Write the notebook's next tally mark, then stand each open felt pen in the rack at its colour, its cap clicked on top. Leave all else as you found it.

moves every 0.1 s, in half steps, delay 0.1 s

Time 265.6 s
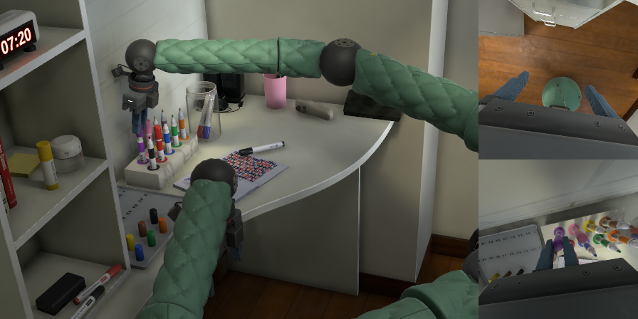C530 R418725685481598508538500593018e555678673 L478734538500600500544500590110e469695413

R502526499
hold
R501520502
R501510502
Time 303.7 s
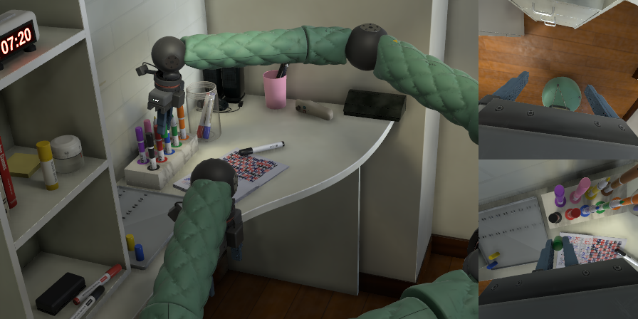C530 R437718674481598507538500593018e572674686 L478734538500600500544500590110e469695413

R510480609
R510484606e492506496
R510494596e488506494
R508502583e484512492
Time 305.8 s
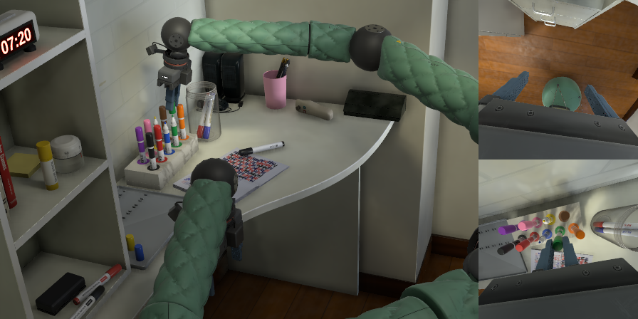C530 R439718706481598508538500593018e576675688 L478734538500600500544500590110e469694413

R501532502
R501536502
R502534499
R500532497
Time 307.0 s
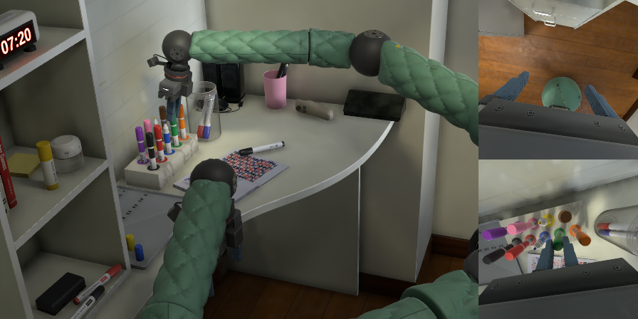C530 R438727707481598508538500593018e576679689 L478734538500600500544500590110e469695413

hold
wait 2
R502496499500500500516
hold
hold
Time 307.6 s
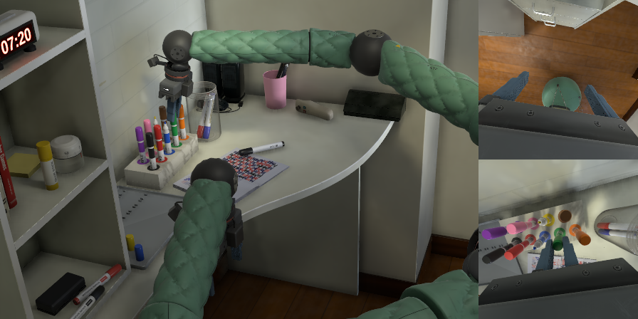C530 R438727707481598508538500593018e576679689 L478734538500600500544500590110e469695413

hold
R502490499
R503480498
R502466489
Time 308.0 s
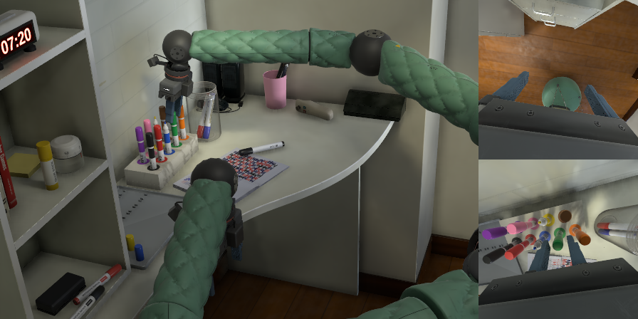C530 R438726707481598508538500593034e576679689 L478734538500600500544500590110e469695413

R499454471
R493454443
R491466413
R490484394e473492480
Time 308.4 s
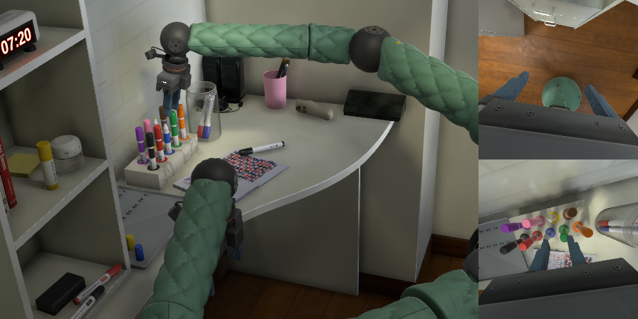C530 R438719701481598508538500593034e575676688 L478734538500600500544500590110e469695413

R488496385
R488502381
R488508381e458508473
R487510383e460506472
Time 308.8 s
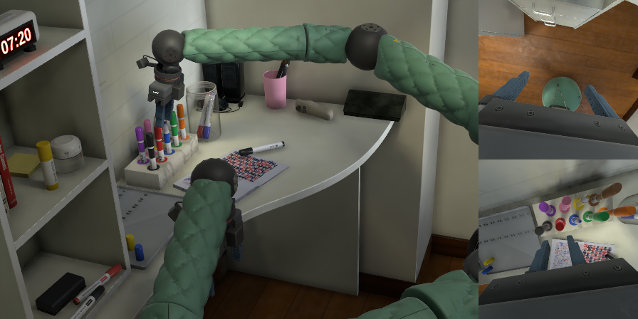C530 R435718678481598508538500593034e572674686 L478734538500600500544500590110e469695413

R488510385e455506468
R488514385e450510465
R487516383e447512462
R485518385e449514460
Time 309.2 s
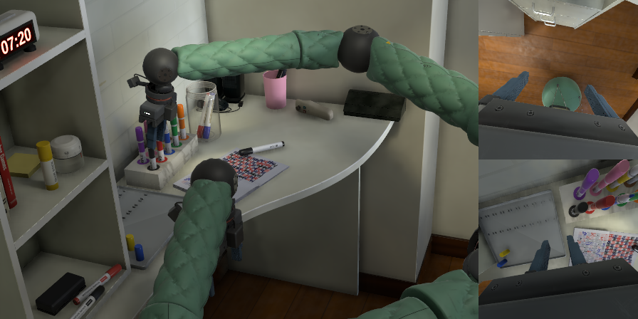C530 R432721655481598508538500593034e566673681 L478734538500600500544500590110e469695413

R487522383e447514457
R487524386e444516454
R486526389e446520453
R485532390e442522448
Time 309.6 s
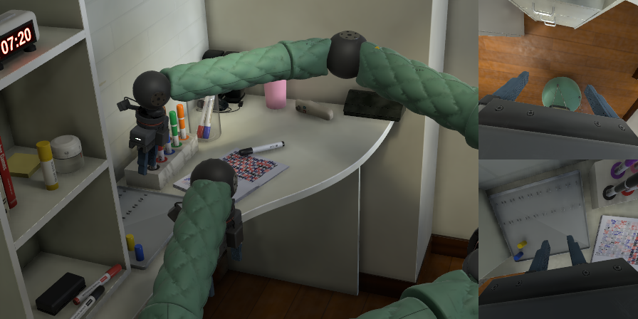C530 R429725631481598508538500593034e557674674 L478734537500600500544500590110e469694413

R484538393e443524445
R483544399e446528446
R483552411e446536446
R486550436e458534456
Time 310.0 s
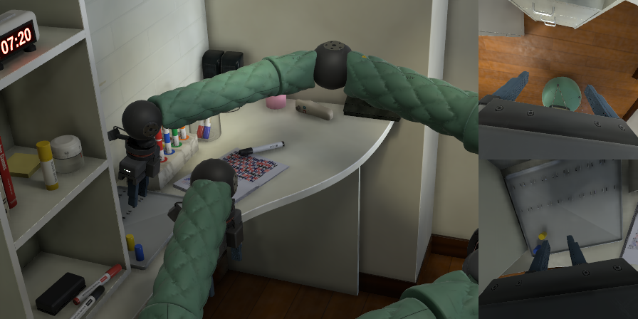C530 R425734608481598508538500593034e547677665 L478734537500600500544500590110e469695414

R491542460
R495526479
hold
hold
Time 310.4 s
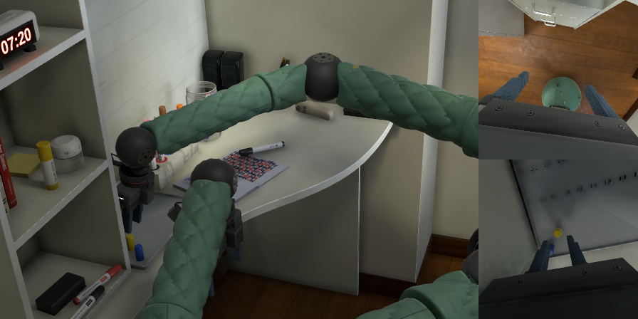C530 R422743599481598508538500593034e542681659 L478734538500600500544500590110e469694414

hold
hold
hold
R502498503
hold
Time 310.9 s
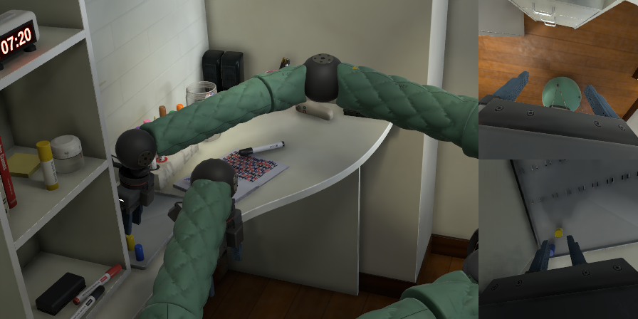C530 R422743598481598508538500593034e542681659 L478734537500600500544500590110e469694414

R504496502
hold
hold
R501506502
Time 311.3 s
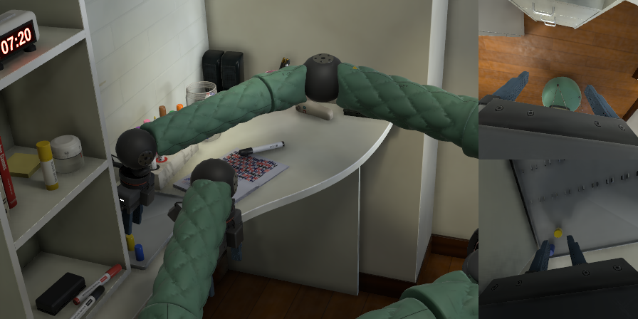C530 R422743599481598508538500593034e542681659 L478734538500600500544500590110e469694414

R500516503
R496530505
R494538505
R494540505
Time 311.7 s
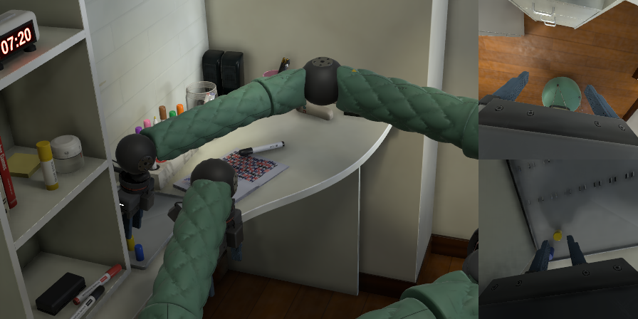C530 R421748599481598508538500593034e541683659 L478734538500600500544500590110e469694414

R494532502
R497522502
R501510502
R501500502
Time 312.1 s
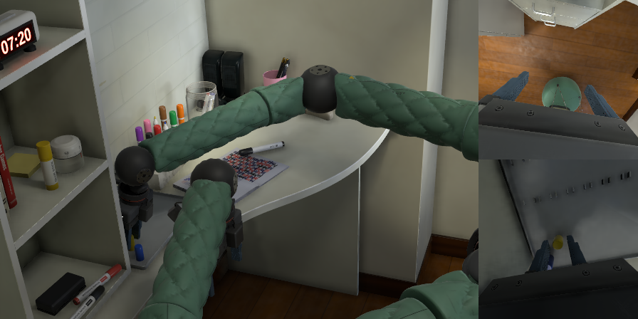C530 R420755600481598508538500593034e540688658 L478734538500600500544500590110e469694414

hold
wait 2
R503498500500500500466
hold
hold
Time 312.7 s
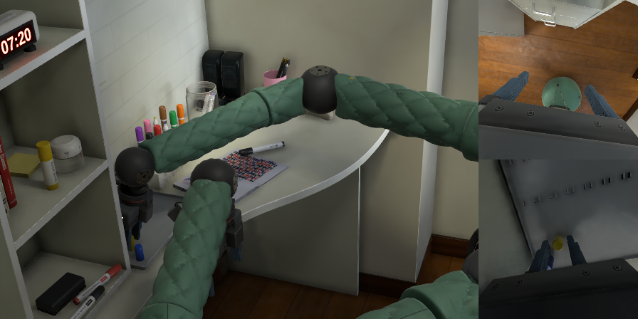C530 R420755600481598508538500593028e540688658 L478734538500600500544500590110e469694414

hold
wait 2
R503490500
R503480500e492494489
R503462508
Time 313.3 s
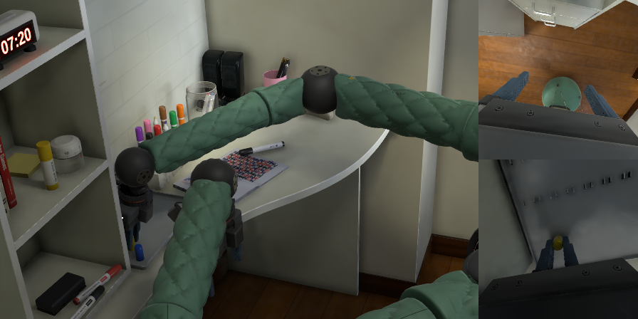C530 R420755600481598508538500593018e540688658 L478734538500600500544500590110e469694414

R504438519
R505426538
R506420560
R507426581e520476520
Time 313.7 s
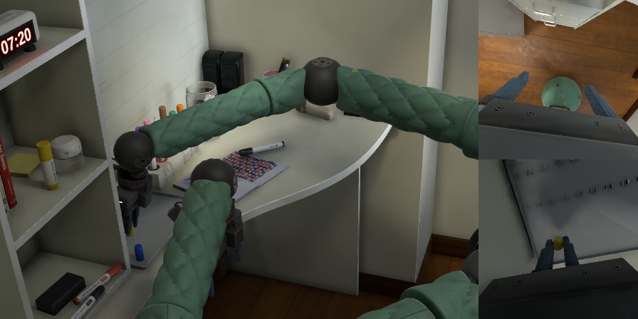C530 R420744603481598508538500593019e542683660 L478734538500600500544500590110e469694414

R508434593e525476524
R508436600
R509444605
R509450605
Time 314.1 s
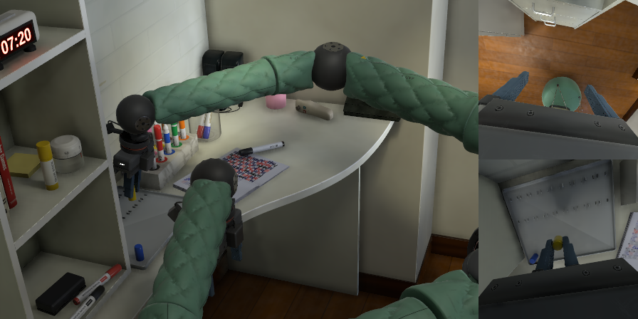C530 R421731621481598508538500593018e549676666 L478734538500600500544500590110e469694414

R508454603e519490516
R510454606
R510454609
R510462606
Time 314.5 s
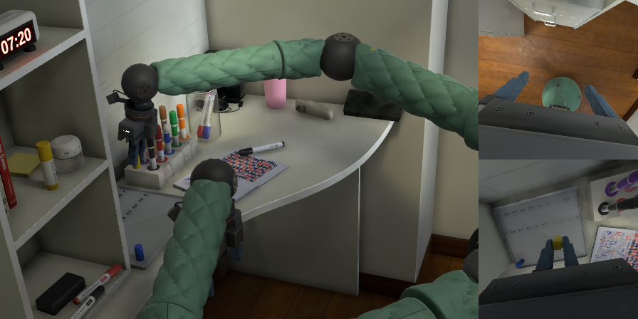C530 R422721643481598508538500593018e556673672 L478734538500600500544500590110e469695413

R510464609e507500507
R509466612e505498504
R509466612e500500500
R509470612e495504496
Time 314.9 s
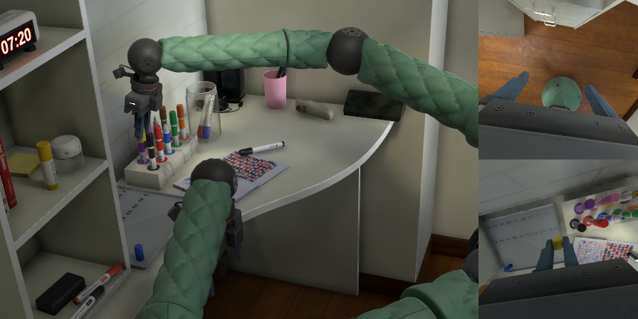C530 R424714665481598507538500593018e560671676 L478734538500600500544500590110e469694413

R509476612e490506493
R511486613e489512491
R511498611e482518489
R510514599e479520485
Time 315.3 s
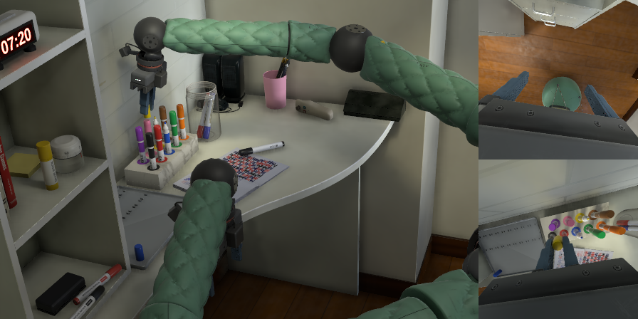C530 R425710688481598507538500593018e562671678 L478734538500600500544500590110e469694413

R509530580
R506534553
R504528526
R503514508
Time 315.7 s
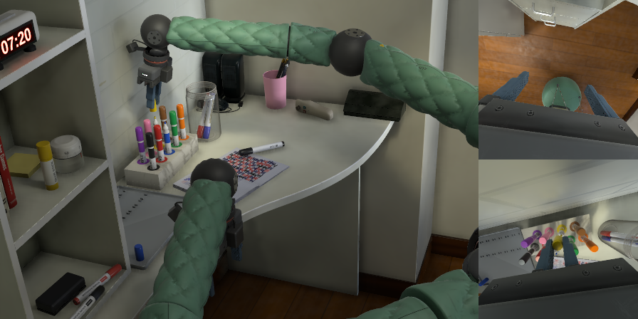C530 R426715705481598507538500593018e562674678 L478734538500600500544500590110e469694413

hold
hold
hold
hold
hold
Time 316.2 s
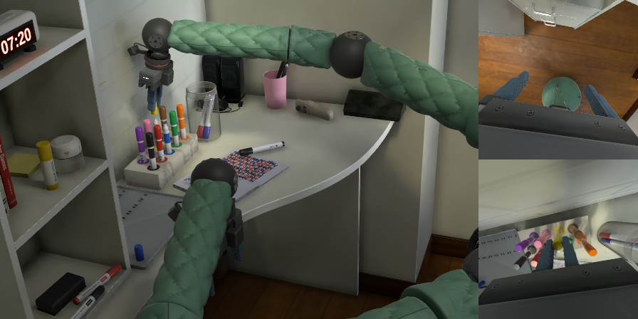C530 R426717706481598508538500593018e562675678 L478734538500600500544500590110e469694413

R503498498
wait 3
R503502498
R503510498
R503520498
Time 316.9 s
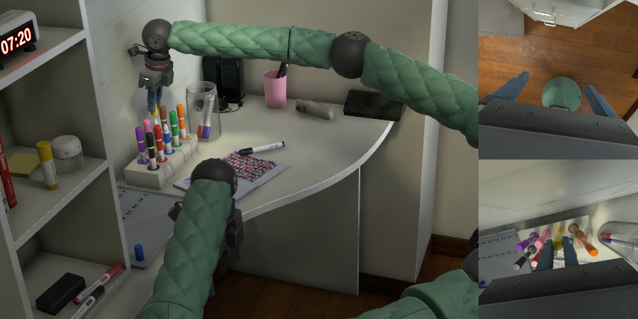C530 R426718705481598508538500593018e562675679 L478734538500600500544500590110e469694413

R503526500
R503532500
R503532500
R502530499
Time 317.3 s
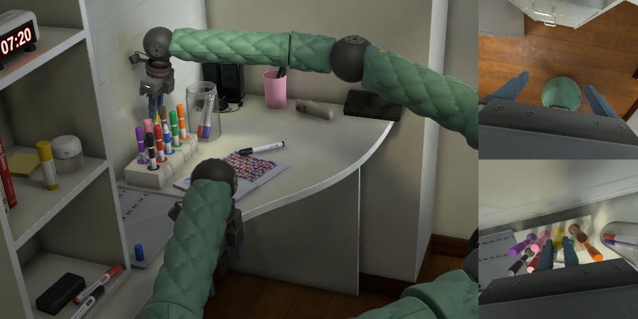C530 R426724706481598508538500593018e562678679 L478734538500600500544500590110e469694413

R502524499
R502524499
R501528502
R501524502
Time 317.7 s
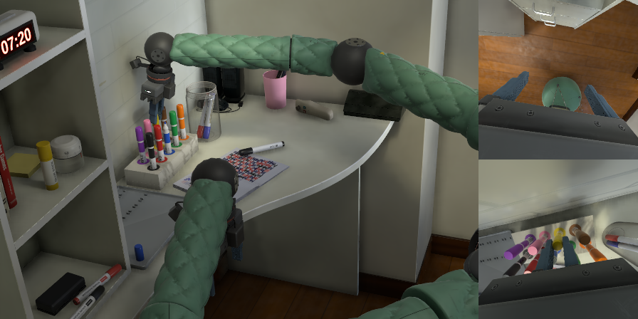C530 R426727705480598508538500593018e563680680 L478734537500600500544500590110e469694413

R501518502
R503508500e484502485
R504498499e482500486
R504496499
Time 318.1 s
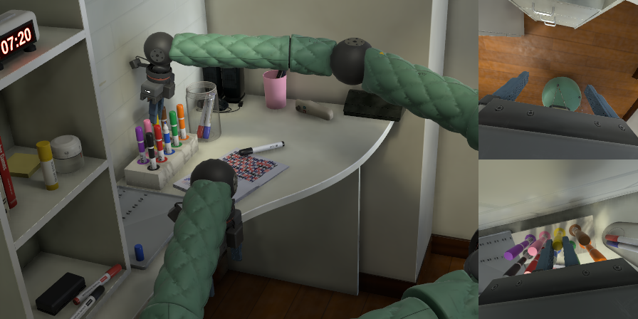C530 R426727706481598508538500593018e562680679 L478734538500600500544500590110e469695414

hold
hold
hold
hold
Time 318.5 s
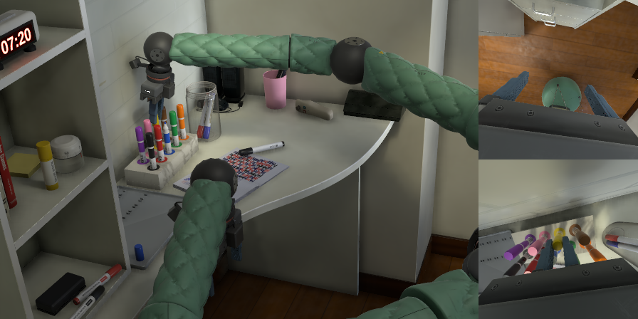C530 R426727706481598508538500593018e562679680 L478734538500600500544500590110e469694413

hold
hold
R504494499
hold
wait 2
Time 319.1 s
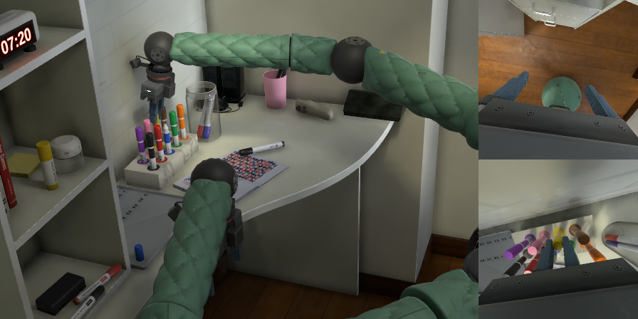C530 R426726706481598508538500593018e563679680 L478734538500600500544500590110e469694413

R504498499500500500516
hold
hold
R502496499
R502494499
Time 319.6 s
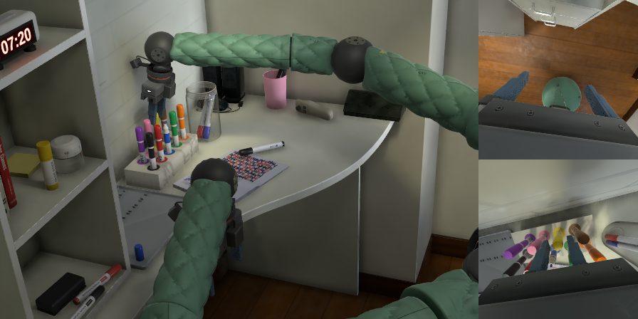C530 R427726706481598508538500593034e563679680 L478734538500600500544500590110e469694413

R502486499
R503474498
R504454485500498500500
R504442468500496500500
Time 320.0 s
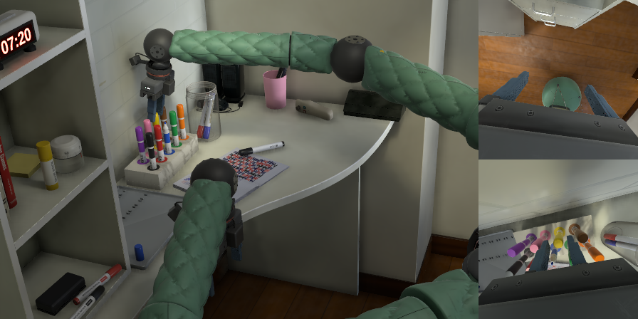C530 R427723705481598508538500593034e563678680 L478734538500600500544500590110e469694413

R505448439500494500500
R505464415500492500500e490486490
R505484398500492500500e491494491
R505498390500492500500e489502491
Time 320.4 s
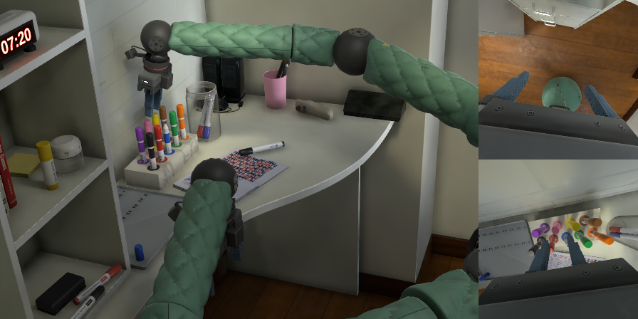C530 R427715692481598507533500594034e564674680 L478734538500600500544500590110e469694413

R506510389500490500500e486510491
R506512389498490501500e483514490
R507516386497490500500e477514485
R507518386497492500500
